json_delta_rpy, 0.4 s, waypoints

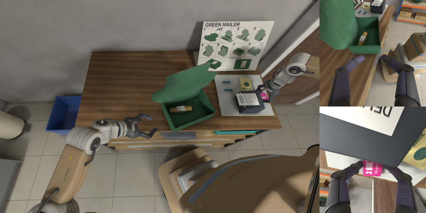R 343 -521 29, -2 -14 -99, 99 -13 0, 45, tips 0 -31 146, 0 31 146. L 394 185 179, 1 -79 -62, -100 -1 0, 40, tips 0 29 146, 0 -28 147. Base. Camera 193 235 810, 39 -17 -91, -39 -92 0

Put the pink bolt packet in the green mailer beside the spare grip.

{"right": {"position": {"x": -4.8, "y": -7.5, "z": 85.1}, "rotation": {"roll": -1.4, "pitch": -3.8, "yaw": 1.1}, "grip": 0.24, "thumb": {"thumb_x": 0.0, "thumb_y": 10.6, "thumb_z": -2.8}, "index": {"index_x": 0.0, "index_y": -15.0, "index_z": -4.0}}, "left": {"position": {"x": -0.3, "y": -0.2, "z": 0.2}, "rotation": {"roll": -0.1, "pitch": 0.0, "yaw": 0.0}, "thumb": {"thumb_x": 0.0, "thumb_y": 0.4, "thumb_z": -0.1}, "index": {"index_x": 0.0, "index_y": -0.7, "index_z": 0.5}}, "base": {"forward": 0.0, "left": -0.1, "turn_left": 0.0}}
